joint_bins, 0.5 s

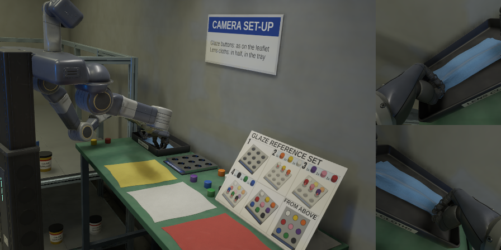R joints -1 69 -95 62 25 -69 95, 615 49 24, 17 4 -98, 96 -22 16, 0, tips 16 30 123, 23 45 124, 6 45 124, -10 43 56, -22 42 51. L joints 3 37 15 67 18 -64 -31, 656 247 23, 14 -11 -98, -97 19 -16, 0, tips 17 -35 123, 24 -45 124, 5 -37 120, -10 -43 56, -22 -42 51. Torso joints 608. Base. Camera -525 -1304 627, 67 69 -26, 73 -68 6

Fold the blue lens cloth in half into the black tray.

129 129 129 131 129 126 127 0 127 121 134 131 135 132 129 135 132 128 127 130 128 128 128 128 128 128 130 127 126 129 0 126 136 135 131 121 132 129 121 132 128 129 130 128 128 128 128 128 128 128
